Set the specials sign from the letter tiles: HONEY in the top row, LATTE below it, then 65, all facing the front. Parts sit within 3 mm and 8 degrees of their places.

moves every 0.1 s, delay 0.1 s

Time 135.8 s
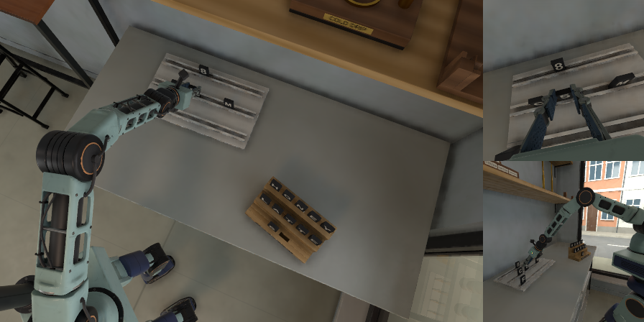C573 R458764398524576560593500463034e419650296

R509490474
R515489463500501500500
R518489454500502501500
R520489450499503501500
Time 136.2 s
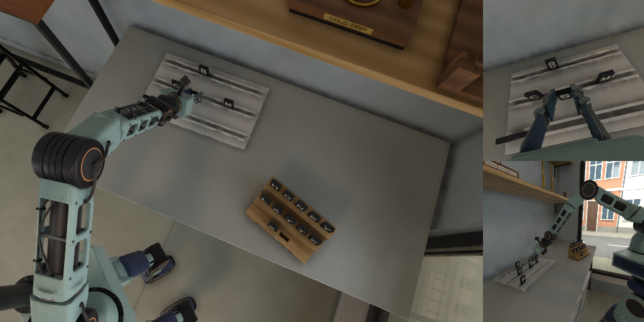C573 R462760388525576560593500462034e425640291

R520491449499503500500
R521491448499503500500
R522492448499503501500
R522492449500503501500
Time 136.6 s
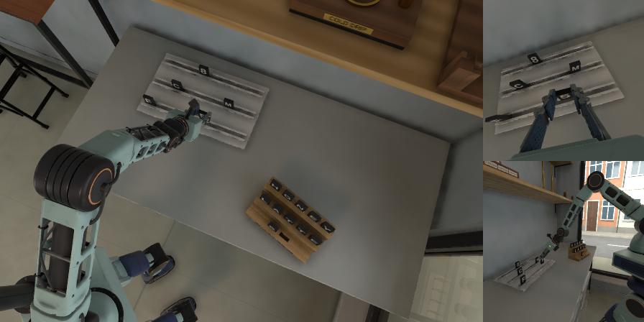C573 R470755366528576559591500458034e435628279

R522493449500504500500
R522494449499504500500
R522494449499504500500
R523494448500504500500
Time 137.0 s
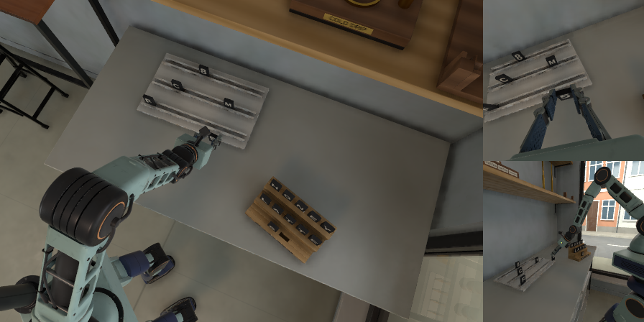C573 R480752343530576557588500453034e444620266

R523495449500504500500
R524495449500505501500
R525496450500505501500
R525496450499504500500
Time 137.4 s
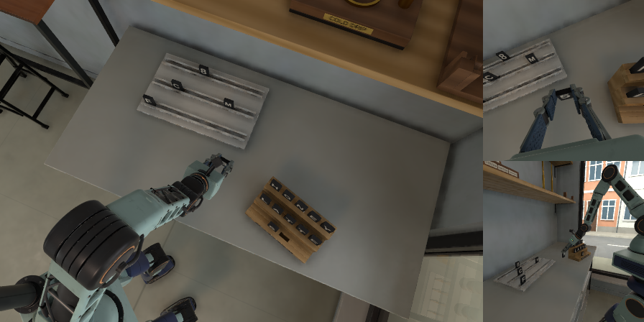C573 R490749321534576555585500448034e451615252

R525497451499504500500
R526498451500504500500
R528499451500504500500
R529499451500504500500
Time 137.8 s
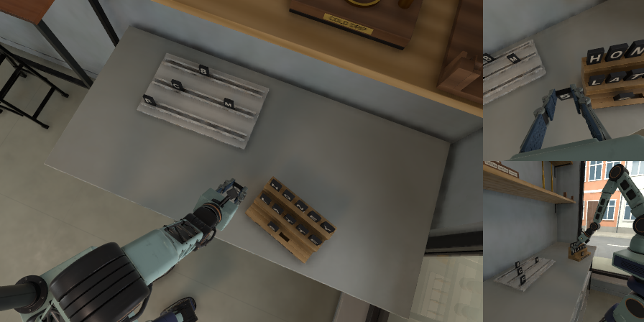C573 R501748299537576553582500443034e456612238

R529501453500504500500
R531503454500504500500
R533505456500503500500
R535508458499503500500
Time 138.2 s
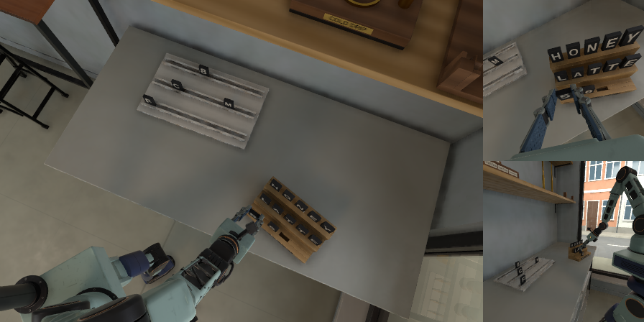C573 R513748278540576551578500438034e462612223

R538513465499503500500
R539518476
R534520489500502499500
R526519500
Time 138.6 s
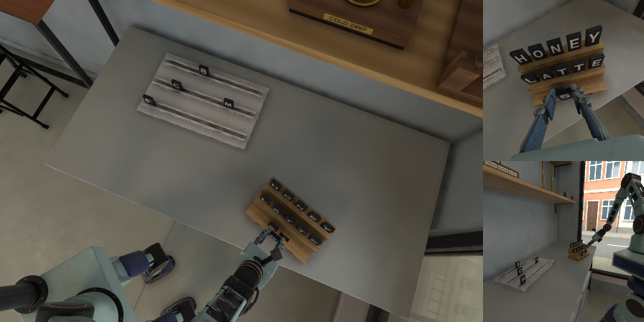C573 R529754262541577549577500436034e471619210

R516514506
R508509507
R503505504
R501502501
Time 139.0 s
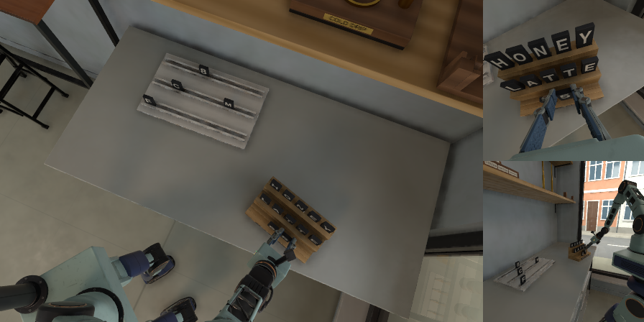C573 R537760263543576549576499435034e478626211

hold
hold
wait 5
R500501500
hold
